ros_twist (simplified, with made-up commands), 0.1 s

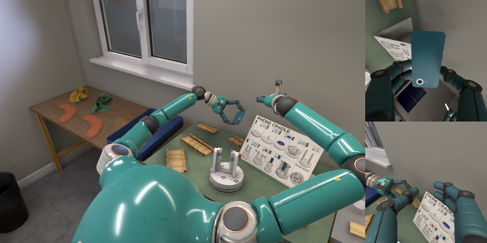R 682 -86 387, 81 49 -32, 53 -84 6, 29, tips 0 -23 145, 12 23 147, -12 22 146. L 738 61 221, 37 -79 -48, 66 -14 74, 51, tips 0 34 145, 12 -34 146, -12 -34 147. Base. Camera -294 -351 855, 69 51 -52, 59 -81 -2

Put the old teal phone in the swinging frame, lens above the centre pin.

right_twist: {linear: {x: 0.039, y: 0.022, z: 0.028}, angular: {x: -0.22, y: 0.23, z: -0.24}}
right_gripper: {position: 0.029}
right_thumb: {thumb_x: 0.000, thumb_y: 0.000, thumb_z: 0.000}
right_index: {index_x: 0.000, index_y: 0.000, index_z: 0.000}
right_middle: {middle_x: 0.000, middle_y: 0.000, middle_z: 0.000}
left_twist: {linear: {x: 0.013, y: -0.179, z: 0.172}, angular: {x: -1.22, y: 0.73, z: 0.40}}
left_gripper: {position: 0.036}
left_thumb: {thumb_x: 0.000, thumb_y: 0.000, thumb_z: 0.000}
left_index: {index_x: 0.000, index_y: 0.000, index_z: 0.000}
left_middle: {middle_x: 0.000, middle_y: 0.000, middle_z: 0.000}
cmd_vel: {linear: {x: 0.000, y: 0.000}, angular: {z: 0.00}}
